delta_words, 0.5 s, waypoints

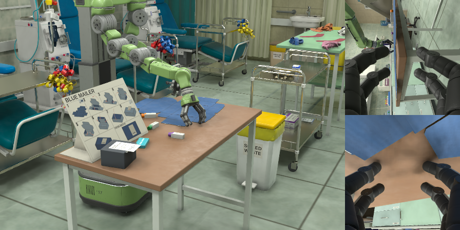R 118 770 2162, 25 87 -44, 87 0 49, 58, tips 19 -37 146, 18 37 146, -18 37 147, -18 -37 146. L 19 793 2861, -18 11 -98, 2 99 11, 38, tips 18 27 146, 18 -27 146, -18 -27 146, -18 27 146. Base. Camera 794, 0 32 95, 100 0 0

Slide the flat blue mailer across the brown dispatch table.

R left 13 down 1 away 44 tipaway 0 open 1t500500500i500501500m500500500r500500500 L right 0 open 1t500500500i500500500m500500500r500500500 B500500500
